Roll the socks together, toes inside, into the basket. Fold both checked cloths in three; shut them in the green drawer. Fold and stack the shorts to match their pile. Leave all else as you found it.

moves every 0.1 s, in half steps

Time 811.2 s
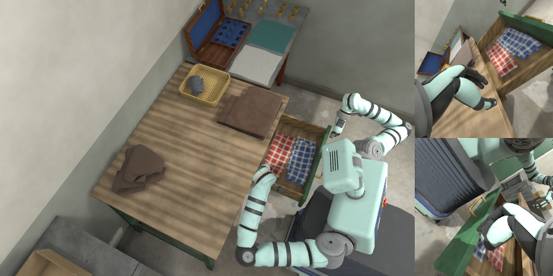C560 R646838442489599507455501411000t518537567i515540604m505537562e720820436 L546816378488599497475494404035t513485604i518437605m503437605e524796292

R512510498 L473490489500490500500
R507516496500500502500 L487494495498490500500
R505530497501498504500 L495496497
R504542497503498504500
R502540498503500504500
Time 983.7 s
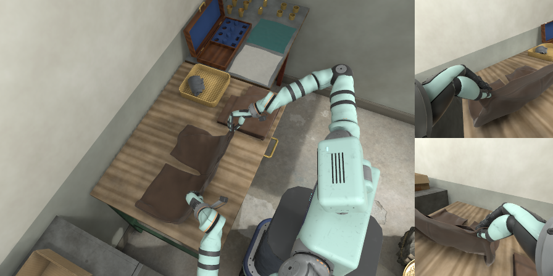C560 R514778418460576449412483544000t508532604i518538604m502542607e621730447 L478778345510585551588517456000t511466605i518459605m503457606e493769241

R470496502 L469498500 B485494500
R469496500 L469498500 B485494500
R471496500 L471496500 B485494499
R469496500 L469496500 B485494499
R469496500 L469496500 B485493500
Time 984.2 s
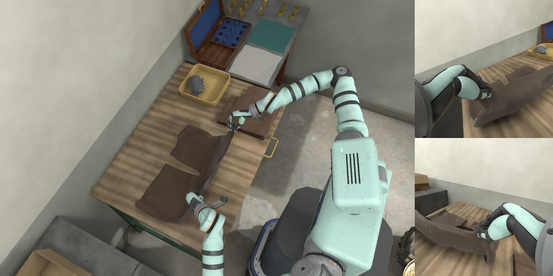C560 R514778418459576449412483544000t508532604i518538604m502542607e622733447 L478778345510585551588517455000t511466605i518459605m503457606e501768241

R470496502 L469496500 B485493500
R470496504 L469496500 B485494500
R472496502 L471496500 B486494500
R473496498 L473496498 B486494500
R473496499 L473496499 B487495500
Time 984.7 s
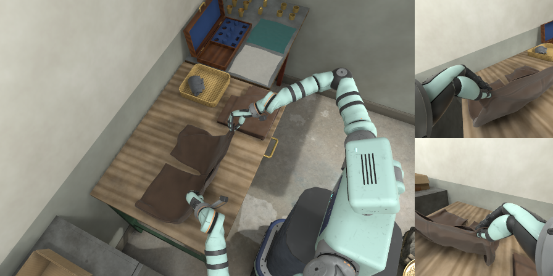C560 R514778418460576449412483544000t508532604i518538604m502542607e623735447 L478778345510585551588517455000t511466605i518459605m503457606e509767242

R476496501 L476496501 B488495499
R476496501 L476498501 B488495499
R480496500 L478498501 B489496500
R482496500 L482496500 B490496500
R482496500 L483496497 B491496500
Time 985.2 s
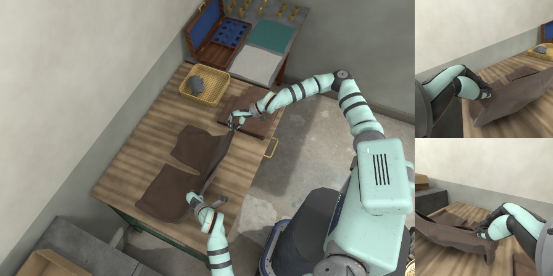C560 R514778418459576449412483544000t508532604i518538604m502542607e624737446 L478778345510585551588517455000t511466605i518459605m503457606e514766243

R485496499 L485496499 B492497500
R488496501 L488496501 B493497500
R490496500 L489496498 B494497500
R492496500 L491496498 B495498500
R496496499 L494496499
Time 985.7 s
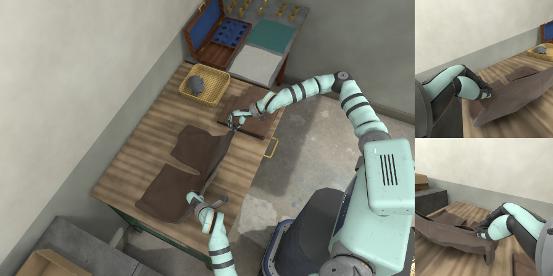C560 R514778419459576449412483544000t508532604i518538604m502542607e625737445 L478778345510585551588517455000t511466605i518459605m503457606e518766244

R497496496 B498499500
hold
hold
R504496499 L502496498
hold
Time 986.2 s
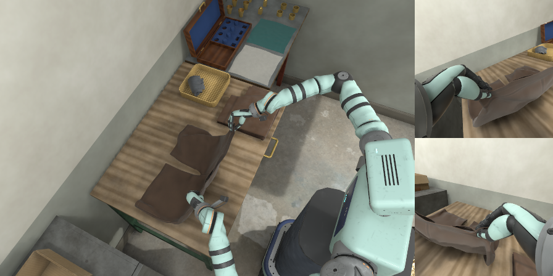C560 R514778418459576449412483544000t508532604i518538604m502542607e625738445 L478778345510585552588517455000t511466605i518459605m503457606e518766244

hold
hold
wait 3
R507502494 L507502496
R514508491 L515510493
R520516490 L520518488
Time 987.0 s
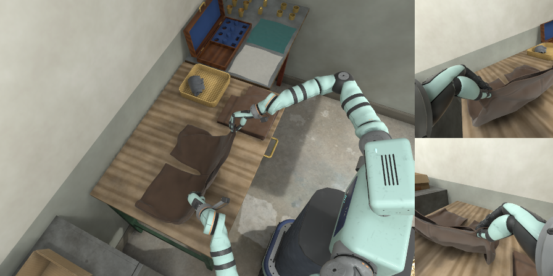C560 R516779418459576449412482545000t508532604i518538604m502542607e626738445 L480780344509585552588517456000t511466605i518459605m503457606e519767243

R526524486502500500500 L525522484
R527526484 L527526484
R529528484 L530528486
R529530484502500498500 L530528486500500500500
R529530484 L529528484
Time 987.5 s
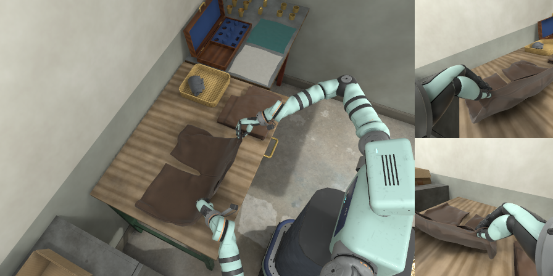C560 R523788414460577450412483544000t508532604i518538604m502542607e631744445 L487788341509585552588517456000t511466605i518459605m503457606e523772238

R529530482 L529530484
R531530483502498500500 L531530483
R531530483 L531530483500498500500
R529530484 L529530484
R529532484502500500500 L530530486
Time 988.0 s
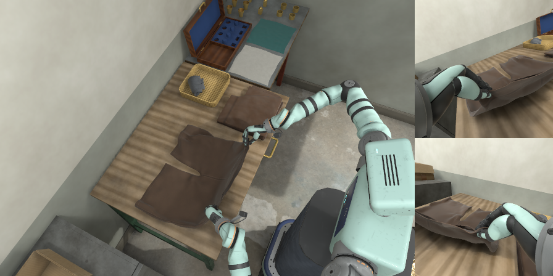C560 R531797410460577451412482543000t508532604i518538604m502542607e637751445 L495797336508585552588518457000t511466605i518459605m503457606e530778233

R529530484 L530530486
R529530484 L529532484
R529530484 L529530484
R532530485502500500500 L529530484500500502500
R530530486 L530530486
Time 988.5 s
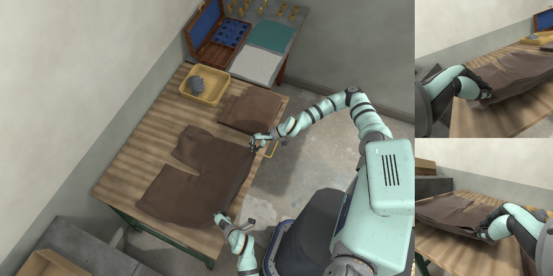C560 R539807406460578452412482543000t508532604i518538604m502542607e644759443 L503807333508585552588518457000t511466605i518459605m503457606e537784228

R529530484 L530530486
R529530484 L530532486
R528532486502502500500 L527532484
R528532486 L527532484
R528532486502500502500 L528532486500500502500
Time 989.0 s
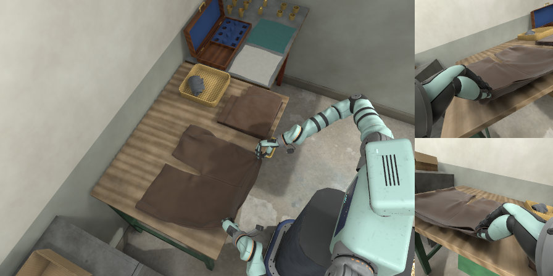C560 R547816402460579453412481544000t508532604i518538604m502542607e651768440 L510817329507585552588519457000t511466605i518459605m503457606e546789224

R528534486e519526486 L526532486
R528534486e519524486 L526534486
R526532486502500500500e521526481 L526534486502502502500
R522530487e519526482 L524532487
R522530489e517524482 L522530487
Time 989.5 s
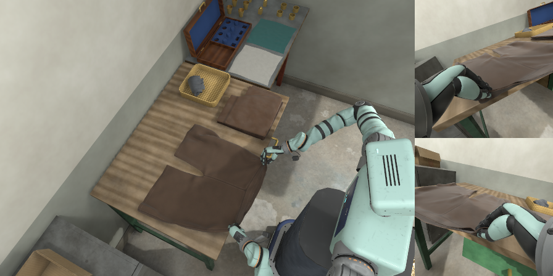C560 R553826399459579454412480543000t508532604i518538604m502542607e657775435 L517827326507585553587521456000t511466605i518459605m503457606e555793221

R518524490e513520485 L516524490
R513516493502500502500e510514490 L513514493
Re505508495 L507506496
hold
hold
L502498498
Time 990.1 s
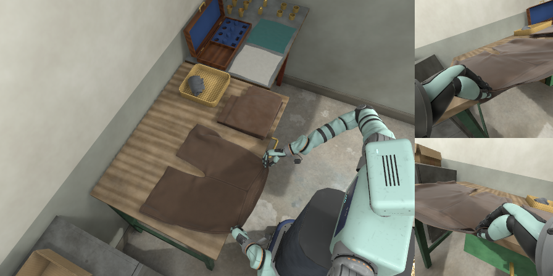C560 R555830398459579455412479543000t508532604i518538604m502542607e660779432 L519830325507585553588520456000t511466605i518459605m503457606e558795220

R502498500
R504500499500500502500 L504500497501498504500
R505502497503500504500 L504502497504498507500
R507504496504502507500 L505504497506500509500
R508506498504502509500 L505506497507500513500
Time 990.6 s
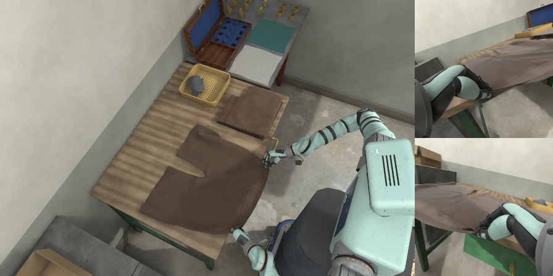C560 R556831398455578456413475543000t508532604i518538604m502542607e662781430 L520831324501583555586527457000t511466605i518459605m503457606e562797220

R508508498506500511500 L507508496507500513500
R507508496506500511500 L507508496507500513500
R508506498504500509500 L505506497504500511500
R506504499503500505500 L505504497504500507500
L504502497
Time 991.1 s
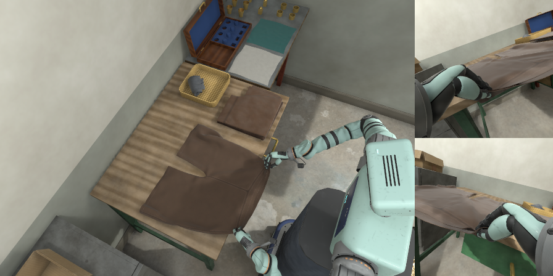C560 R557833397450576459415466541000t508532604i518538604m502542607e667787424 L521833324494580559583537459000t511466605i518459605m503457606e570800220

L502500498500500502500
hold
hold
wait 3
L500496500
hold
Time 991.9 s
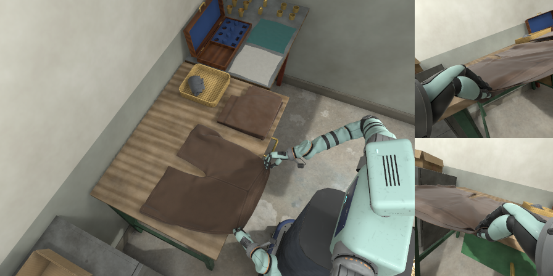C560 R557833397450576459415466541000t508532604i518538604m502542607e667787424 L520833324493580559583537459000t511466605i518459605m503457606e571801220

L502496500
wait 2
R502498500t508532483i497482490m502486492
Rt506519492i499494497m501497496
Rt504496499i500513501m501512498
Rt504484500i500522501m500519498
R502496500500500502500t505481500i500524500m501515499
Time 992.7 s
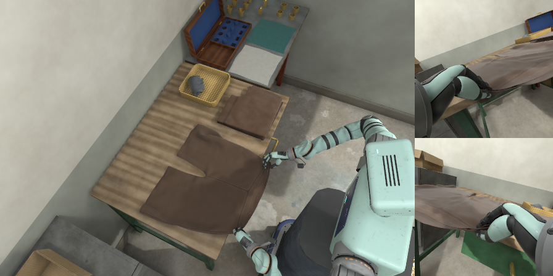C560 R557833397450576460415466541009t511528604i518548605m503552605e667787424 L520833324493580559583537459000t511466605i518459605m503457606e571801220

Ri500517500m500512500
Rt501494500i500507500
Rt500499500m500503500
hold
Rt500501500
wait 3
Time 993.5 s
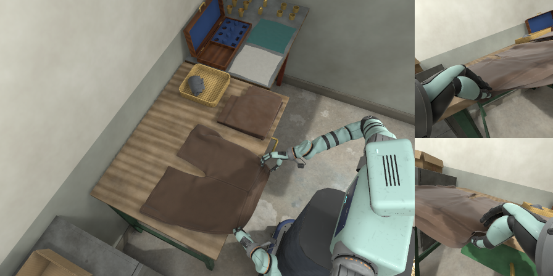C560 R557833398449576460416466541036t513515604i518564605m504564605e667787423 L520833324493580559583537459000t511466605i518459605m503457606e571801220

R504496497
R508494498
R510492498
R510492498
R514492499
